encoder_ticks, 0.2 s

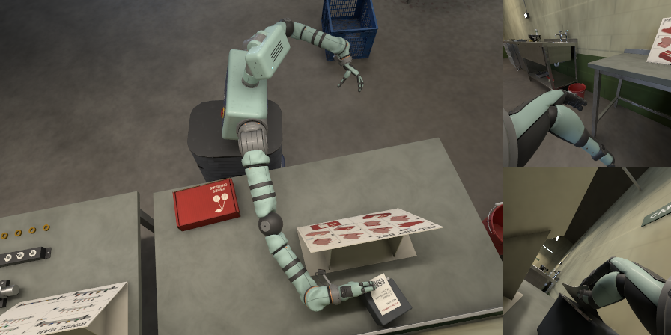R joints 18 68 25 32 -43 75 67, 489 -724 900, 86 20 -47, 49 -7 87, 0, tips 12 34 103, 17 42 105, 4 43 105. L joints 42 65 -32 98 119 -51 25, 544 197 808, -23 -66 -71, -94 33 0, 81, tips 13 10 103, 18 -89 104, 3 -90 105. Torso joints 148. Base. Camera 189 -842 2096, -9 43 -90, 100 1 -9
2252,2817,2329,2415,1561,2902,2806,0,12,34,103,17,42,105,4,43,105,2531,2791,1682,3160,3401,1471,2337,81,13,10,103,18,-89,104,3,-90,105,148,0,0,2048

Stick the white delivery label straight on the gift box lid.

2221,2818,2357,2461,1593,2854,2880,0,15,47,97,17,31,100,4,37,101,2531,2790,1682,3159,3401,1471,2336,81,13,10,103,18,-89,104,3,-90,105,149,0,0,2048
